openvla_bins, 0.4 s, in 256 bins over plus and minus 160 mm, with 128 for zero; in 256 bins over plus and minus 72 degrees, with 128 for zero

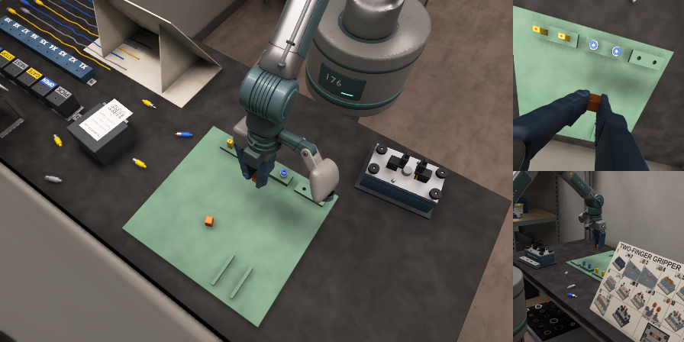R 7 17 776, -5 56 82, 80 51 -30, 15. Base. Camera 810, -1 -49 -87

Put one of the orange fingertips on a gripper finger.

211 108 115 127 126 123 23 128 128 128
